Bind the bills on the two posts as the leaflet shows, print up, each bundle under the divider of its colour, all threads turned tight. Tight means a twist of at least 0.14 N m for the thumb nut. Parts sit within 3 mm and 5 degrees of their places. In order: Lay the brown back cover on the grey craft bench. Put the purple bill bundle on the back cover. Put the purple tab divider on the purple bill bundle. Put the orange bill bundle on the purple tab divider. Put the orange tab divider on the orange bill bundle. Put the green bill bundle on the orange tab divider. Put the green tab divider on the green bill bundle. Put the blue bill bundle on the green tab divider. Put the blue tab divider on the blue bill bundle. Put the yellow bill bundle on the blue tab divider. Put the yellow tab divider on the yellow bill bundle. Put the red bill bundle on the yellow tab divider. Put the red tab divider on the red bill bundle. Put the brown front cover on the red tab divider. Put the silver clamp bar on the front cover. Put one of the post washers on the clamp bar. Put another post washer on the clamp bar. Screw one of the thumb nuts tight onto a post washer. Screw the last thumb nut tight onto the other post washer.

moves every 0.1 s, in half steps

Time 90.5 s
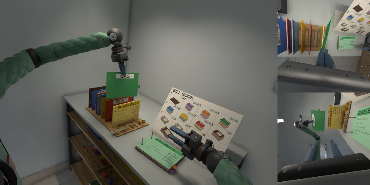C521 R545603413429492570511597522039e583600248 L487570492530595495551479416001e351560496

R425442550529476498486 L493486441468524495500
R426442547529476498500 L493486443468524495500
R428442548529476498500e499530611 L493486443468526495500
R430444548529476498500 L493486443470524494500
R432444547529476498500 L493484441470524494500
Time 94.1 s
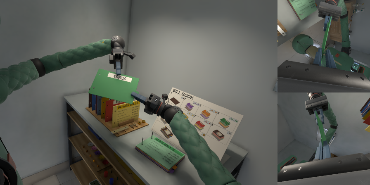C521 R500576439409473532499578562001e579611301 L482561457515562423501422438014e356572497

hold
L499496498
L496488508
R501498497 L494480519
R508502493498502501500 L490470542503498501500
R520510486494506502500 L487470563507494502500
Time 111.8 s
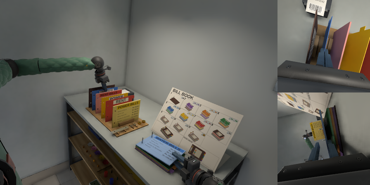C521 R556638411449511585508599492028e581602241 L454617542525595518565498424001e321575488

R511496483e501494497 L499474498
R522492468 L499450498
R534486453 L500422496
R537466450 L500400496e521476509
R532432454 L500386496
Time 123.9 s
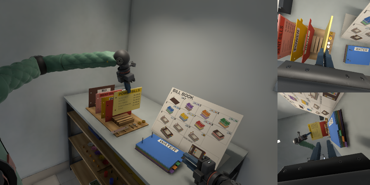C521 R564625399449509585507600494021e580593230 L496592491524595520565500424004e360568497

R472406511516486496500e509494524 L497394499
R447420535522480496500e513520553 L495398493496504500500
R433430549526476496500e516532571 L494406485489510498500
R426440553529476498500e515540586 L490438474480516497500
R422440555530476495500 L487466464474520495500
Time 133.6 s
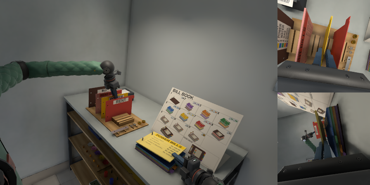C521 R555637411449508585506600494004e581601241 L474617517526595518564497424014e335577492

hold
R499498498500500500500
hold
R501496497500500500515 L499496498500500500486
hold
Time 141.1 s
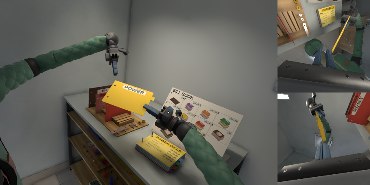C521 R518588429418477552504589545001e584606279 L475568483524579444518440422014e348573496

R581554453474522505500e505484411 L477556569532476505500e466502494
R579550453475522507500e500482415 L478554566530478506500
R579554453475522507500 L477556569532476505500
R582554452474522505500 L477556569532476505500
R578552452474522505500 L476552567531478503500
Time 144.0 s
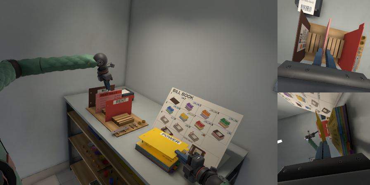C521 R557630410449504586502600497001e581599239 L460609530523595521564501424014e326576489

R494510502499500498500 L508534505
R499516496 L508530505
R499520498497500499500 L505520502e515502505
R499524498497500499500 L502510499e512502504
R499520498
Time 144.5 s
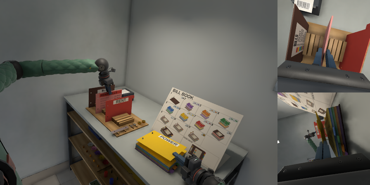C521 R556635411449506586504600495001e581601241 L462617532523595521565501424014e327577490

R499512496499500498500
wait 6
L499496498
hold
hold
hold
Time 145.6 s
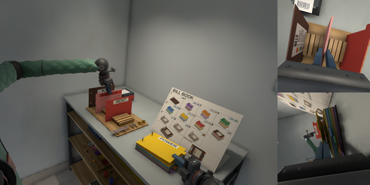C521 R556637411449507586505600494001e581601241 L462617532523595521564501424014e327578490

R501498497500500500513 L499496498500500500486
hold
hold
R499496498
R504496492 L499488498
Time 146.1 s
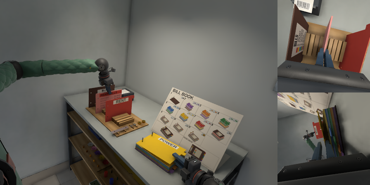C521 R556637411449507585505600494014e581601241 L462617532523595521564501424004e327578490

R511496483 L499476498
R522494468 L499454498
R533488456 L499430496
R537466450e498470467 L499408496
R532434454e501456468 L499394496
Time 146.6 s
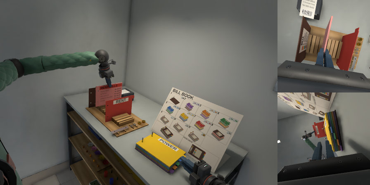C521 R563633401449507586504600494014e580597233 L462600531523595521564501424004e328575490

R511410472506496500500e503464484 L499388498
R486402497512490498500 L499390498
R461410521518484497500 L503394490497502499500
R440424540524478495500 L507402474491506499500e537472512
R427436551528476496500 L512422453484512497500
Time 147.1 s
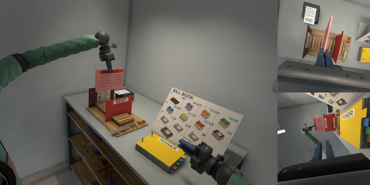C521 R555611405438497578507599510014e582592235 L463574528524596516562497422004e334568492

R424440554530476495500 L521452430477518496500
R425442552530476495500 L523478419473522495500
R427442551528476496500e511530598 L523488414470522494500
R425440552528476494511 L523488414470522494500
R427442549528476494500 L522486415470524494500
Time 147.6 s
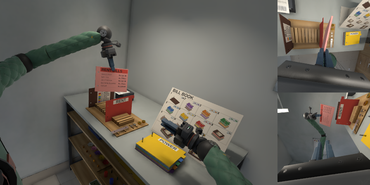C521 R535595419422482560507593537014e585600258 L469569507529595487545474415004e339567494

R427444549528476496500 L522486415470524494500
R427442549528476496500e497524617 L523486412468522495500
R433446544526478496500e495514611 L523488412471522496500
R436450541524478495500 L523486412470524494500
R448460532520482497500 L523486412470524494500
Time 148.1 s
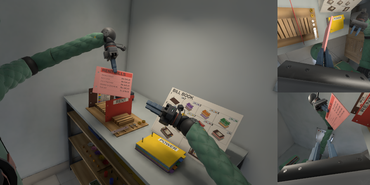C521 R517582432411474536500581558025e584604285 L475565485527585455525449418004e346571495

R467472519514490497500 L522484415470522494500e541520506
R484484508508494499500 L521484413471522496500e541518506
R494490500 L519482414469522497500
L520484418471522496500
L519486426473520495500
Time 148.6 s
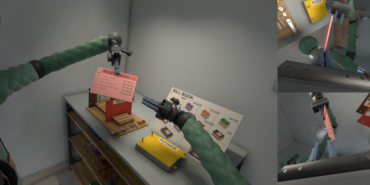C521 R514580435409473531498578562025e583606293 L481562464519569430507428431004e355575496

L514488441477516496500
L509492460484510497500
L504492475491506499500
hold
L500496494
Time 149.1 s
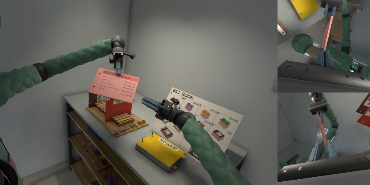C521 R514580435409473531498578562025e583605293 L482561457514562423501422438004e359579497

hold
hold
hold
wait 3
R487492500
R470488505500502500500
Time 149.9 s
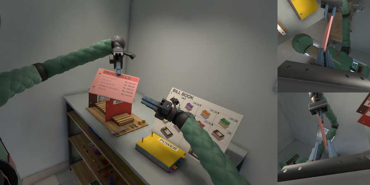C521 R512579435409473532498578562025e583606293 L482561457514562423502422438004e359579497

R451484512
R442480517e491500540
R448482515e493498537
R463486510
R482492503
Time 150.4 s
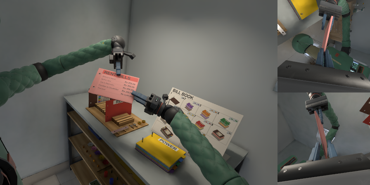C521 R500576439409473532499578562025e582605299 L482561457514562423502422438004e359578497

hold
hold
R500496496500502500475
hold
hold
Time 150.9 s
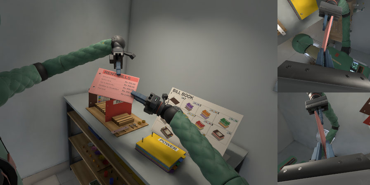C521 R500575439410473533499578562005e582605300 L482561457514562423502422438004e359578497

hold
R499498498
hold
L500496496500500500510
hold
hold
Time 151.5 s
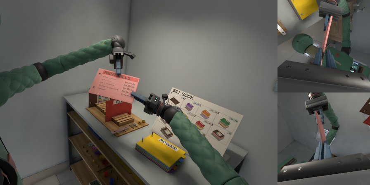C521 R500576439410473533499578562004e582605300 L482561457514562423502422438014e359578497

hold
L499496498
L498488507
R500498496 L494480519
R510502492499502503500 L492470541502498499500
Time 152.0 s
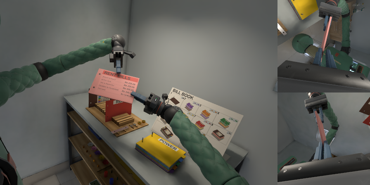C521 R500576439410473533499579562004e582605300 L482559459514562423502422438014e360578497

R520510486494504502500 L490470559506494500500
R538522475487510505500 L493500556518488502500
R553534465482516504500 L499536543526480505500
R571544456479520506500 L502554540530476506500
R579548453477520507500e509492411 L500556540531476503500
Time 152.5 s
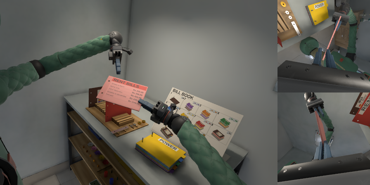C521 R512583433415476546503586551004e584605283 L481563473522574436513433427014e355575496

R579552453475522507500 L498556541531478503500
R581554455475522507500 L499556543530476506500
R579552453475520507500 L500556540530476506500
R582554452474522505500 L501556542531476503500
R579552453474522505500e497476429 L498554541529478504500
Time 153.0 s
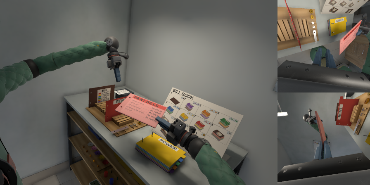C521 R533598421428485567506596528004e585601258 L481579485529588464532455416014e347575495

R581554453475522507500e496474431 L496554542530476506500
R581552453475522507500 L498554541530476506500
R580556451474522505500 L498556541531476503500
R571556456478518504500 L496552542531476503500
R564560461481516505500 L495552543530476506500
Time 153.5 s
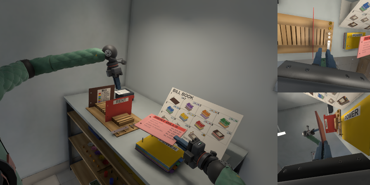C521 R555614409443499582504600504004e583593239 L480594497530595496552480417014e342575494

R545566472485512506500 L498548539527478505500e507502502
R526564484493508503500 L497540533525482504500e507502502
R512552491496504501500 L496528525518486502500
R503532497 L497516514511492502500
R497514499 L498506505507496502500
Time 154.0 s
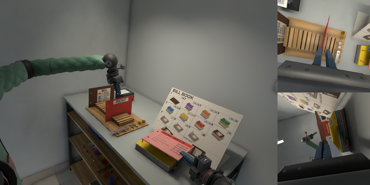C521 R562629405448504586501600496004e581596235 L480604505525595518564497423014e341576494

R497502499 L498500501
hold
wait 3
R498496501 L497498499
hold
L497498499
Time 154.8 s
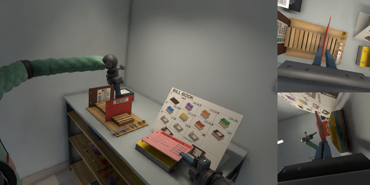C521 R562630405448504586502600496004e581596235 L479605506525595519565498424014e341576494

hold
hold
R486498509502500499500 L502506499499500498500
R475500520502502499500 L504514499
R471500524502502499500 L504520500
R474500521 L505520502
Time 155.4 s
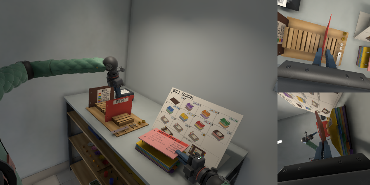C521 R557630409449504586502600496004e581598238 L481609506526595519565498424014e341577494

R483504513e505508524 L508528504
R491508504 L510534505
R499514498499500498500 L510532505
R499520498 L506520504
R499520498499500498500 L503508501
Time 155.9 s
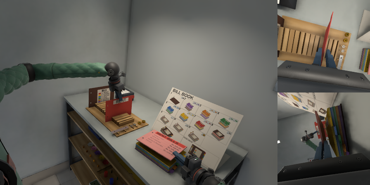C521 R556635411449506586503600496004e582599241 L483616508526595519565498424014e343580494

R497518499
R499508498
hold
hold
hold
R499496498500500500510 L497498499499500498486
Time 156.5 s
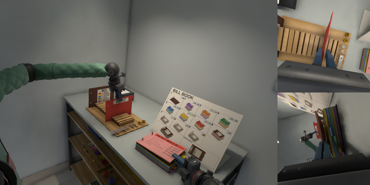C521 R556637411449506586504600495004e581601241 L483617507526595519565498424014e343580494

hold
L499496498500500500500
hold
R504498494 L499490498
R511496485 L499476498
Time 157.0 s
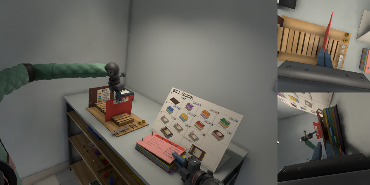C521 R556637410449506586504600495014e581600241 L483616508526595518565497424001e343580494

R520494469 L499450498
R532488454 L499424496
R537468450 L497400497
R531434456 L497390499e526468507
R513408472506496498500 L500382500e531460508
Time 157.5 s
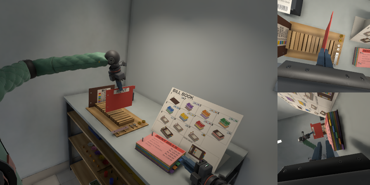C521 R564630400449506586504600495014e580594231 L483596507526595518565497424001e345574495

R485400495512490498500 L500384500
R461412521518484497500 L498396490494504500500
R440430540524478495500 L500414470485512499500
R428436553528476494500 L500434455477518496500
R424440554528476494500e518532587 L500464444473522495500
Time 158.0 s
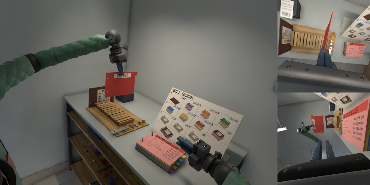C521 R553609407437494577507599514014e582594239 L483571502528596507559489420001e350566496

R423442552528476494500e516530594 L498482439470524494500e511510502
R425442552528476496500e512532600 L500486436470524494500
R425442552528476496511 L500484436470524494500
R427442549528476494500 L500486436468526495500
R428444548528476494500 L498488439468524495500
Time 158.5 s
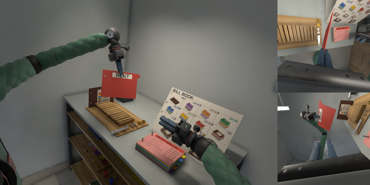C521 R533594421421481558506592539025e585601262 L483568486531592474539463415001e351569496

R427442549528476496500 L500486436468524495500
R430448548526478496500e495516611 L498486437470524494500
R438450540524480495500 L498484437470526494500
R452460531519484495500 L498482437468526495500
R467474519514488497500 L498482437469524497500
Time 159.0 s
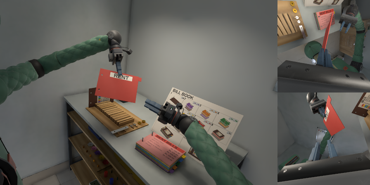C521 R516581433410474536500580560025e584604288 L483564470525578443517439423001e355575496

R482484509508494499500 L498482439471524496500
R492490501 L497484441473522495500
L498486454477518496500
L498490467484512497500
L497492482491508499500
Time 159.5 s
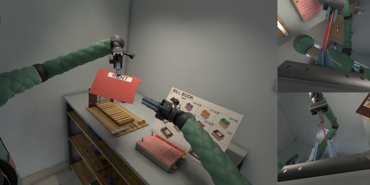C521 R514580435409473532499578562025e583604292 L482561458516563424502423436001e359580496

L499494492
hold
hold
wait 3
R500498496 L500496496
R502498495 L500496494
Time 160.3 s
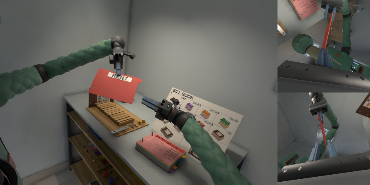C521 R514580435409473532499578562025e583604292 L482561457515562423501422438001e360581497

hold
hold
hold
R485492501
R471488507
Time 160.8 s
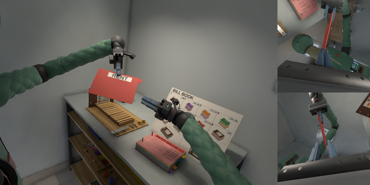C521 R512579435409473532499578562025e583605292 L482561457515562423501422438001e360581497

R452484514500498500500
R442482517
R448482515
R463486510e494498530
R482490503
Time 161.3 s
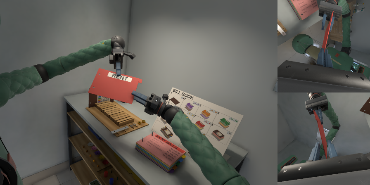C521 R500576439409473532498578562025e582604300 L482561457515562423501422438001e360581497

hold
hold
R500498496500500500475
hold
hold
hold
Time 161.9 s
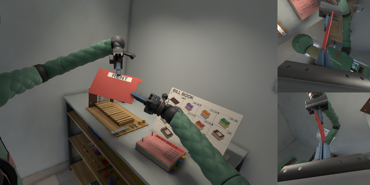C521 R500576439409473532498578562001e582604300 L482561457515562423501422437001e360581497

L501496497500500500513
hold
hold
hold
L499496496
L496488506
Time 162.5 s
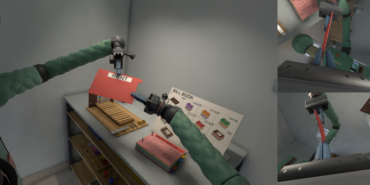C521 R500576439409473532499578562001e582604300 L483561457515562423501422438014e360581497

R501498497 L495480521
R508504493498502501500 L489470545502498499500
R520510486494506502500 L482470565506494500500
R538522475489512504500 L472498579516488503500
R555534464482516504500 L464532586526480505500e458486496
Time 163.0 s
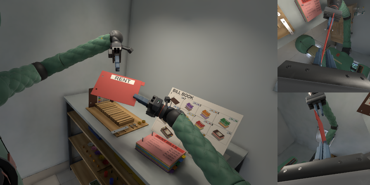C521 R505579437411473537500581559001e583605294 L479557471518566427505425434014e357577496

R569544457478520504500 L460552588530478506500e444490493
R579548455474522505500 L459554590532476505500e443492491
R581550453475522507500 L461556589533476507500
R579552453475522507500 L463556589532478505500
R581554453474522505500e501484416 L462556591532478505500
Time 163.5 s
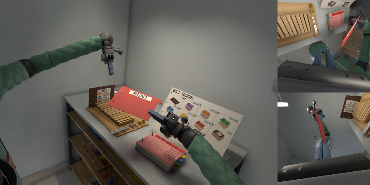C521 R525592426422480559505592538001e585602268 L468572495527584453524447419014e340575494

R581552455474522505500e500478421 L459554590533476507500
R582552452474524505500e497476424 L457554591534476506500
R579552453476522505500e495478429 L458552588534476504500
R580554451476522505500e493476436 L458552588532476505500
R579554453475522507500 L459552590532476505500
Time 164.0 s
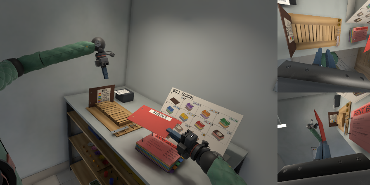C521 R546607414437493577506599514001e584595245 L457587520529594485544473415014e327574490

R573558456477522507500 L457552591532476505500
R562562462481518505500 L458552588532478505500
R545566472486512503500 L459548584530478506500
R526564484492508501500 L465540573527480505500
R514552491 L474530555520486503500
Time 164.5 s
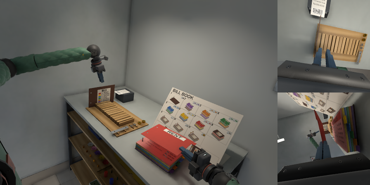C521 R561624406449503586503600498001e581594235 L446601543524596516562497421014e318575486

R504534494498502501500 L484518532513492501500
R500514496 L494504513507496502500
hold
hold
hold
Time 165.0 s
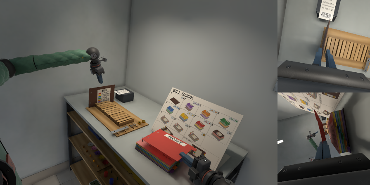C521 R562629405450504586503600497001e581596235 L444604548522595522565503424014e317576486

hold
R488500509 L501502497
R477502519501498502500 L502508499
R471502526e508512540 L502510499502500499500
R474502522501498502500e507510536 L504510499e510500505
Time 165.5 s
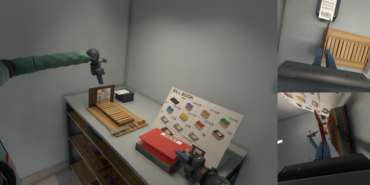C521 R557630409449504586502600497001e582598239 L444606548522595523565503424014e317576486

R483504513500498500500 L504512499
R494508502 L504514500
R501514497499500498500 L506526504
R501516497 L509534507
R499516498499500498500 L508532505
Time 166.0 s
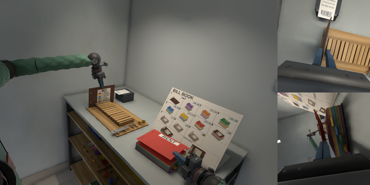C521 R556634411448505585503600496001e582599241 L446613550522595523565503424014e318577486

R499514498497500497500 L506524504
R501508497
L499498498
R499498496
hold
